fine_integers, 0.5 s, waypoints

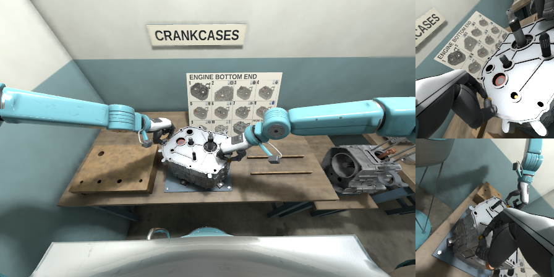R 381 -87 185, 0 0 -100, 14 99 0, 1, tips 18 34 107, 19 55 108, 6 45 63. L 484 162 185, 0 0 -100, -81 58 0, 1, tips 20 -34 106, 19 -55 108, 6 -45 62. Base. Camera 123 -1 654, 61 -1 -79, -2 -100 0
38086,-8655,18543,-2159,-31298,-18,121,1770,3384,10651,1857,5548,10807,626,4463,6317,48449,16163,18531,14361,-27939,83,94,1994,-3420,10646,1859,-5544,10784,638,-4483,6244,0,0,0

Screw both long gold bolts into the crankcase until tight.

38086,-8655,18343,-4786,-31024,-37,0,1884,4180,10241,2022,4646,10302,622,4464,6299,48449,16163,18531,11462,-29170,62,0,1851,-3811,10554,1959,-5141,10581,639,-4392,6890,-28,-55,-3
